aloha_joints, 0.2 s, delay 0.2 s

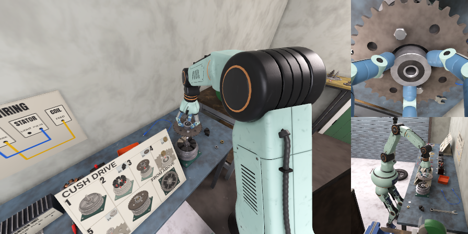R joints 15 16 92 3 64 -31, 473 -124 1080, 1 0 -100, 96 26 1, 41, tips 0 -27 146, 27 15 147, -23 14 146. Torso joints 273. Base. Camera 49 170 1534, 69 -36 -63, -46 -89 0
[0.265, 0.275, 1.607, 0.049, 1.115, -0.548, 0.29, 0.000, -0.027, 0.146, 0.027, 0.015, 0.147, -0.023, 0.014, 0.146, 0.273, 0.000, 0.000, 0.000]

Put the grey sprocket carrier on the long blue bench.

[0.309, 0.499, 1.230, 0.050, 1.267, -0.518, 0.18, 0.000, 0.003, 0.129, -0.011, -0.008, 0.121, 0.013, -0.006, 0.120, 0.273, 0.000, 0.000, 0.000]
